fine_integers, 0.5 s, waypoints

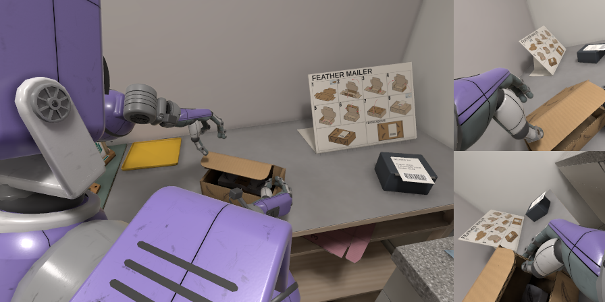R 533 -123 96, 92 35 -16, 34 -93 -9, 0, tips 15 40 124, 24 54 125, 8 55 125, -10 43 56. L 515 51 204, 16 -29 -94, -95 23 -23, 57, tips 15 -11 125, 23 -83 126, 7 -83 125, -10 -40 66. Base. Camera 45 -249 558, 72 40 -57, 43 -90 -7
53321,-12310,9624,-21738,-3015,-18119,0,1544,4019,12409,2368,5427,12541,752,5541,12514,-1013,4328,5563,51526,5068,20357,18520,-24243,5110,5690,1453,-1092,12488,2337,-8291,12581,674,-8272,12532,-990,-3987,6605,0,0,0

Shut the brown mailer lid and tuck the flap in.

53328,-12259,9471,-21745,-2932,-17981,0,1899,5199,11989,2297,5131,12453,599,4709,12097,-1011,4332,5557,50544,-2076,19357,16915,-28645,-210,5687,1459,-1100,12489,2336,-8307,12582,672,-8275,12529,-988,-3989,6575,-58,16,1
